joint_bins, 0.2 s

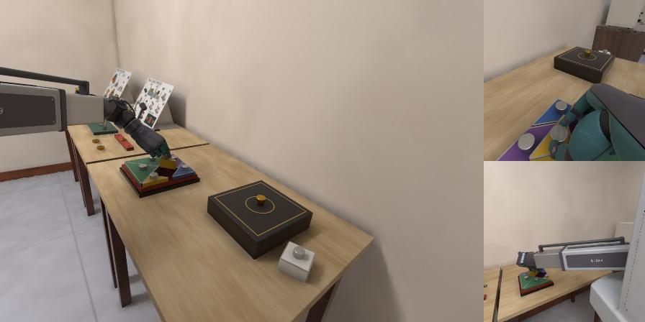R joints -56 79 126 -49 -78 142, 543 449 94, 49 25 -83, 44 -90 -1, 5, tips 16 28 122, 16 64 122, 7 33 70, -8 29 64, -17 31 56. Torso joints 685. Base. Camera 376 -388 448, 48 78 -40, 87 -48 11

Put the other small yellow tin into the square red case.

128 126 129 128 129 129 0 128 128 128 128 128 128 128 128 128 128 128 128 128 128 128 128 128 128 128
